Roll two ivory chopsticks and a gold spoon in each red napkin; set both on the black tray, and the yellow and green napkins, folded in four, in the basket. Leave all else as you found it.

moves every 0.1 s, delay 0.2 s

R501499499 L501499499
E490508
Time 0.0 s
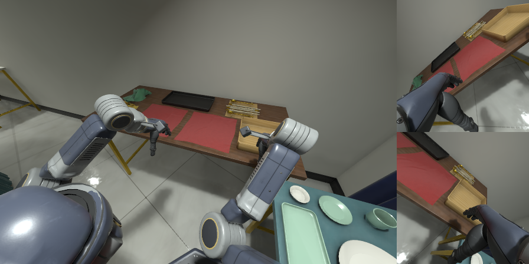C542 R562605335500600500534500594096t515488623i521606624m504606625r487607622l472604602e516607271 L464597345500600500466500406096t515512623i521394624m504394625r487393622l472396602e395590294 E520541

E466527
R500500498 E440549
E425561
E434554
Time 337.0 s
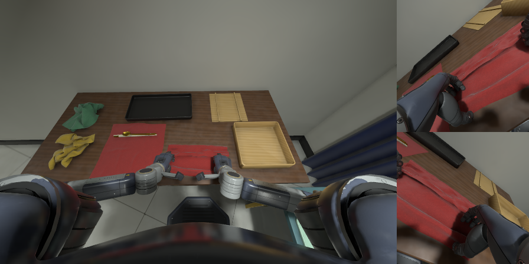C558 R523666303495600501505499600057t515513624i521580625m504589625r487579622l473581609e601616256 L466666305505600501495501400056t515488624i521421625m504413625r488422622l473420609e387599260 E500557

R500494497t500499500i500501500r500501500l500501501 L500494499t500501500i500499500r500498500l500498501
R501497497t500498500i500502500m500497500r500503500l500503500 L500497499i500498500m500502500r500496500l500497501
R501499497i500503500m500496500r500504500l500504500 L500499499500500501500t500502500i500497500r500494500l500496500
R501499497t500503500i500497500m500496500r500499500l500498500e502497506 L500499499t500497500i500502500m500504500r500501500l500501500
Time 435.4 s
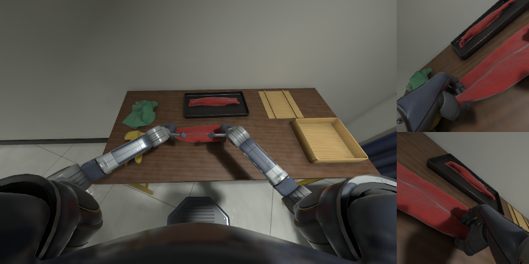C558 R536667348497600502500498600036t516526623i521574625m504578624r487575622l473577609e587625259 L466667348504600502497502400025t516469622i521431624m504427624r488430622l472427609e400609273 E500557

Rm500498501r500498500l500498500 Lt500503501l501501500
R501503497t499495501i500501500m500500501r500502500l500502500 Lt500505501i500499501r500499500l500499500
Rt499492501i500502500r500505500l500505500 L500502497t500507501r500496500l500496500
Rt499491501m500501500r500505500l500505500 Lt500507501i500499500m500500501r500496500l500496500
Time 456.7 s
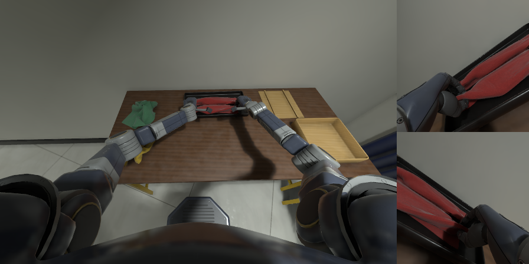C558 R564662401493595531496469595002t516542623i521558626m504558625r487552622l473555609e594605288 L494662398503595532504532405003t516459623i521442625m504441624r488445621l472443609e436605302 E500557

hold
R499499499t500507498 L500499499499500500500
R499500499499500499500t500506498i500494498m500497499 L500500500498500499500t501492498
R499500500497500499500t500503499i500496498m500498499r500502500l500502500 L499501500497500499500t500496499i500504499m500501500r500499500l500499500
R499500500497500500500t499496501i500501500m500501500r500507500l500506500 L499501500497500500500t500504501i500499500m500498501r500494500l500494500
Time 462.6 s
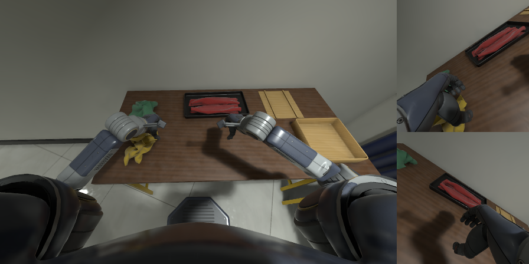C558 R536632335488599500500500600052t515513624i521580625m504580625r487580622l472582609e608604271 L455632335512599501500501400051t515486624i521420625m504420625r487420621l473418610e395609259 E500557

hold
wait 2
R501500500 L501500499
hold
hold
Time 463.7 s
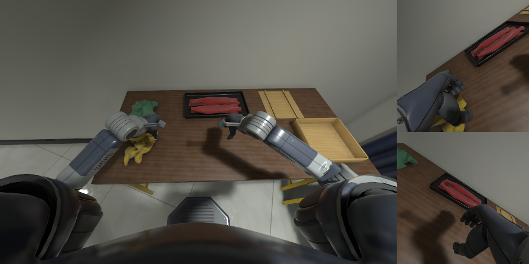C558 R536632336488599500500500600052t515513624i521580625m504580625r487580622l472582609e607604271 L455632335512599500500500400051t515486624i521420625m504420625r487419621l473418610e394609259 E500557

B500544500
B500551500
B500557500
B500561500
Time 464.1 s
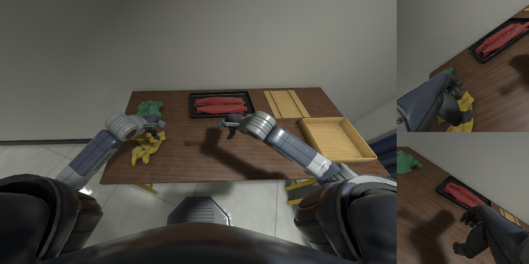C558 R535632336488599500500500600052t515513624i521580625m504580625r487580622l472582609e606604271 L455632335511599500500500400051t515486624i521420625m504420625r487419621l473418610e393609258 E500557

R501500499 B500563499
B500563499
B500561500
B500556500
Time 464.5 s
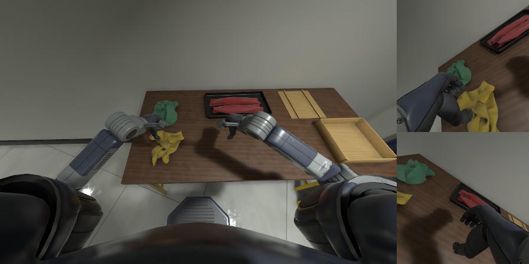C558 R536632336488599500500500600052t515513624i521580625m504580625r487580622l472582609e608604271 L456632335512599500500500400051t515486624i521420625m504420625r487419621l473418610e395609259 E500557

B500550500
B500542500
B500532500
B500521500
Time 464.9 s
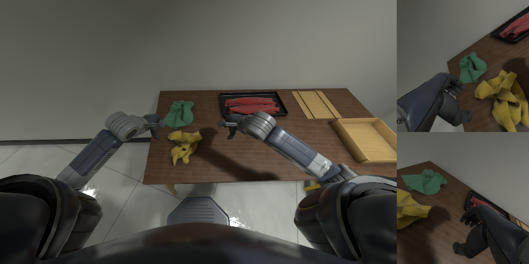C558 R536632336489599500500500600052t515513624i521580625m504580625r487580622l472582609e609604271 L456632335512599500500500400051t515486624i521420625m504420625r487419621l473418610e396609259 E500557

B500510500
hold
hold
hold
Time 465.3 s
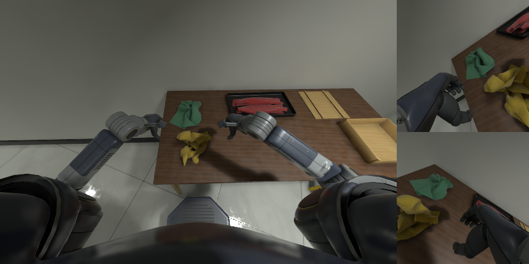C558 R537632336489599500500500600052t515513624i521580625m504580625r487580622l472582609e609604270 L457632335512599500500500400051t515486624i521420625m504420625r487419621l473418610e396609259 E500557

hold
hold
hold
hold
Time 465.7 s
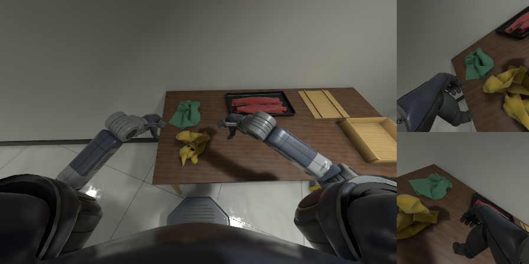C558 R536632336488599500500500600052t515513624i521580625m504580625r487580622l472582609e607604271 L455632335512599500500500400051t515486624i521420625m504420625r487419621l473418610e394609259 E500557

hold
R499500498500499500500 L500499499500500499500
R496500497500497500500t500501500 L499499499500500498500
R491501495500494500500 L497499500500500497500
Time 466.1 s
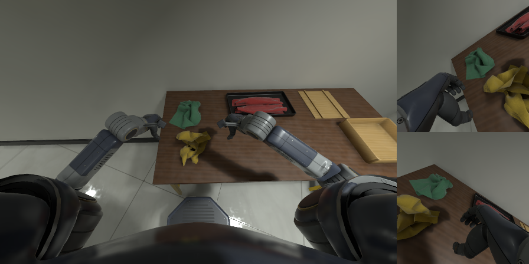C558 R536632336488599500500500600052t515513624i521580625m504580625r487580622l472582609e608604271 L456632335512599500500500400051t515486624i521420625m504420625r487419621l473418610e395609259 E500557

R487502494500491500500r500499500l500499500 L496499500500500495500
R484503492500488500500t500505500i499497500m500498500 L495498500500500493500
R482504491500486500500t500500501i499500500m500499500r500498500l500498500 L494498501500500492500
R480505490501485500500t500504500i500497500m500498500 L493498501500500491500
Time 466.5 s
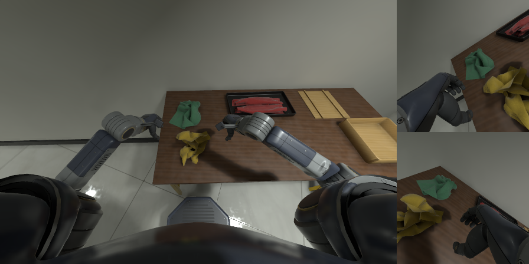C558 R532633334488599499491500600051t515514624i521580625m504580625r487580622l473582609e608604272 L455632335517599500500500400051t515486624i521420625m504420625r487419621l473418610e395610256 E500557

R478505490501484500500t500499500i501500500m500499500r500498500l500498500 L492497501501500490500
R476505489500483499500t500505500i500497500m500499500e498494513 L492497501501500489500
R475505489500482499500t500501500i500498500m500498500r500498500l500498500e498492516 L491498502500500488500
R475506489500481500500t500504500i500498500m500499500 L491498502500500487500
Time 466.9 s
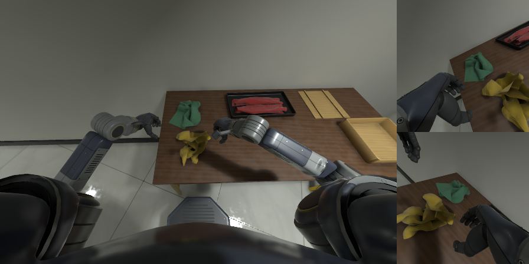C558 R524635330489599497469499595046t515517624i521577625m504578625r487578622l473580609e607603274 L452631336530595500500500400051t515486624i521420625m504420625r487419621l473418610e395611249 E500557

R475506488500482500500t500500501i500499500m500498500r500498500l500498500 L491498502500500487500
R476506489500483500500t500504500i500498500m500499500l500499500 L491498501500500488500
R477506489500483500500t500500499i500499500l500499500 L491497501500499488500
R480506490500484500500t500499500m500498500r500499500 L491497502500499487500
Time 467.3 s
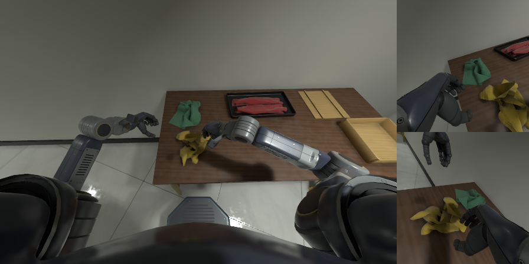C558 R513638326492599494444500583041t515520625i521575625m504576625r487576622l473578609e605601281 L449630337547588500500500400051t515486624i521420625m504420625r487419621l473418610e397613243 E500557

R482506491500486501500t500499500i500499500l500499500 L492498502500500488500e503502495
R483507493501487501500 L492498501500500489500
R483507492501487500500r500499500l500499500 L492498501500500489500
R483508492500487500500m500499500 L494499501500500490500
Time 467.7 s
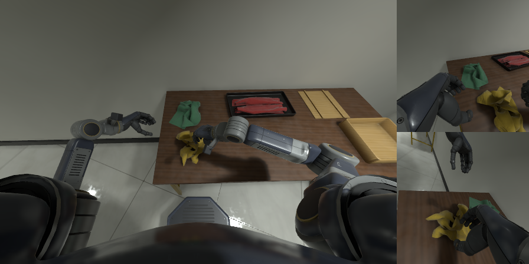C558 R504641322493599492426500567040t515520624i521574625m504574625r487575622l473577609e602599287 L446628339563578500500500400051t515486624i521420625m504420625r487419621l473418610e399614239 E500557

R483509492500487500500t500501500m500500501r500499500l500499500e490495515 L495499501500500492500
R483510492501487500500t500505500i500497500m500499500e489495515 L496499500500500493500
R484511492501487500500t500501500i500499500r500499500l500499500 L497499500500500494500
R484511492500487500500 L498499500500500496500
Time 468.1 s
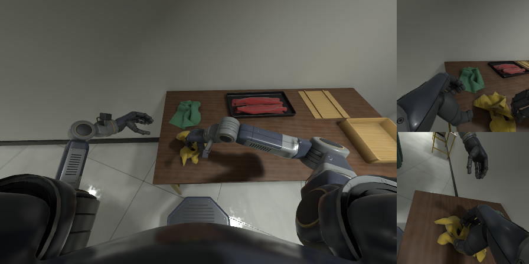C558 R496644319495600492414500551038t515520624i521573625m504573625r487574622l473576609e597598292 L443628340574568500500500400051t515486624i521420625m504420625r487419621l473418610e401616238 E500557

R485510492500487500500t500499500m500499500r500499500l500499500 L499499499500500498500
R486509493501488500500 L500499499500500499500
R487509494501490500500
R489508494500492501500
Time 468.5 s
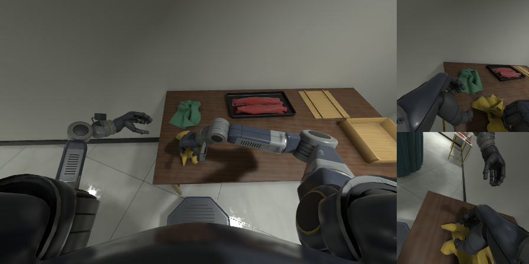C558 R489649315498600491405501533036t515522624i521572625m504573625r487573622l473575609e592597298 L442627340578562500500500400051t515486624i521420625m504420625r487419621l473418610e402617238 E500557

R492506495500493501500t500501500i500499500
R495504496501495500500
R497502498501497500500
R499501499
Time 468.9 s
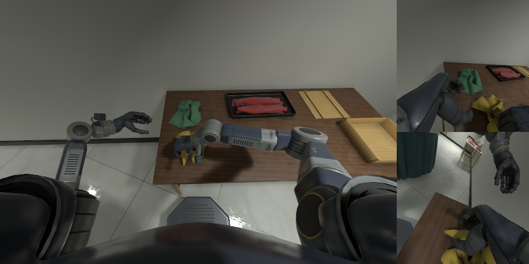C558 R484653313498600492402500520035t515522624i521572625m504572625r487573622l473575609e587597301 L442627340578562500501500400051t515486624i521420625m504420625r487419621l473418610e402617238 E500557

R500500499
hold
hold
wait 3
R502499499
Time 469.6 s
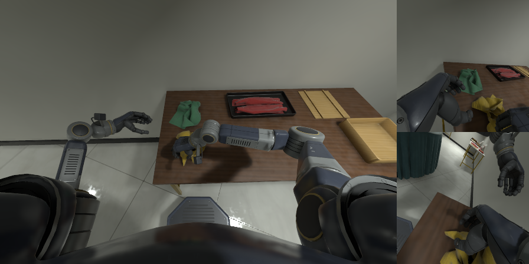C558 R483654313499600492401500517034t515523624i521571625m504572625r487573622l473575609e586597301 L442627340578562500500500400051t515486624i521420625m504420625r487419621l473418610e402617238 E500557

hold
R501500499
hold
Rt500499500i500501500
R500502498
R500505498t500498500i500502500m500501500r500501500l500501500
R500509498
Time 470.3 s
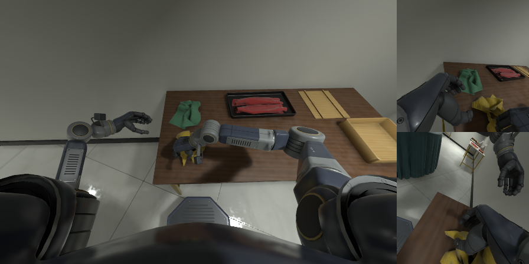C558 R483654313499600492401500517035t515522624i521571625m504572625r487573622l473575609e586597301 L442627340578562500500500400051t515486624i521420625m504420625r487419621l473418610e402617238 E500557

R500512498501499500500t500498500i500502500m500502500r500502500l500502500
R500513498t500498500m500502500r500502500e499503498
R500514499501500501500t500498500i500502500m500502500r500502500l500502500e499504497
R500513499i500501500e499505497
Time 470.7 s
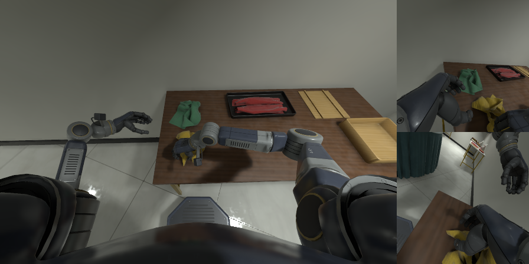C558 R482657313499600493401500516038t515520624i521574625m504573625r487574622l473576609e585599300 L442627340578562500500500400051t515486624i521420625m504420625r487419621l473418610e402617238 E500557

R500511498501500500500
R501508498501500500500
R501506499
R501505500
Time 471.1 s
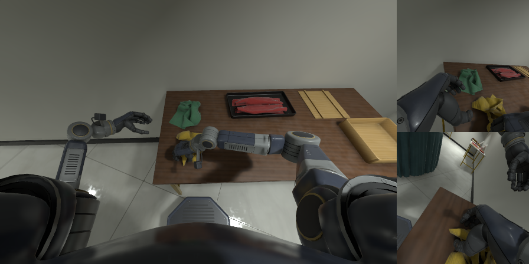C558 R482663312498600494401499516042t515519624i521575625m504575625r487576622l473578609e585601299 L442627340578562500501500400051t515486624i521420625m504420625r487419621l473418610e402617238 E500557

R500505499
R500504499
R501502499
hold
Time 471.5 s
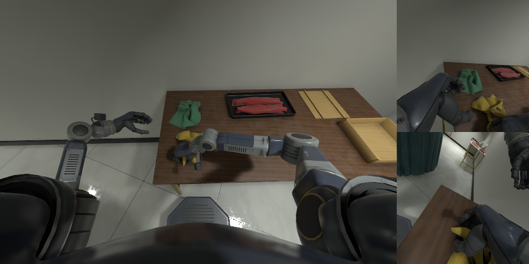C558 R482666312498600494401499516042t515519624i521575625m504575625r487576622l473578609e584602298 L442627340578562500500500400051t515486624i521420625m504420625r487419621l473418610e402617238 E500557

hold
Rt500502500i500497500m500497500r500497500l499497500 L502500499
Rt501505500m500499500r500494500l499494500
Rt501510498i500495499m500498499
Rt501514497i500494499m500497499r500496500l500496500
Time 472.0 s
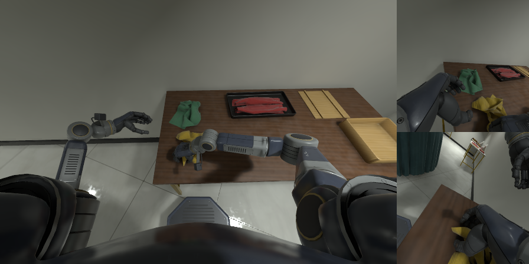C558 R482666312498600494401499516041t515519624i521574625m504575625r487575622l473577609e584602298 L442627340578562500500500400051t515486624i521420625m504420625r487419621l473418610e402617238 E500557

Rt501511498i500494499m500496500r500497500l500497500
Rt500507499
Rt500504500i500497500m500496500r500497500l500497500
Rt500504500i500497500m500496500r500497500l500496500
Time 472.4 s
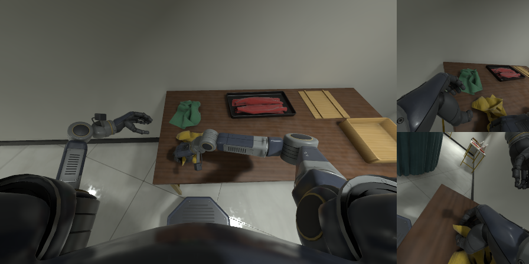C558 R482667312498600494401499516023t516532622i521567624m504571624r487569622l472571609e584602298 L442627340578562500500500400051t515486624i521420625m504420625r487419621l473418610e403617238 E500557

Ri500497500m500496500r500496500
R501500499t500504499i500496499m500497500r500496500l500496500
Rt500504499m500496500r500496500
Ri500497499l500497500
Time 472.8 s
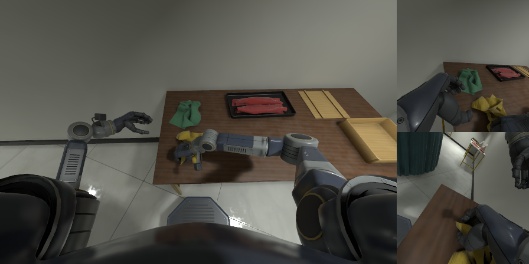C558 R482667312498600494401499516013t516537622i521563624m504567624r487565622l472567609e584602298 L442627340578562500500500400051t515486624i521420625m504420625r487419621l473418610e403617238 E500557

Ri500498500r500498500
Rt500502500i500498500m500498500l500498500
Ri500498500r500498500l500498500
Rt500502500i500498500m500498500l500498500
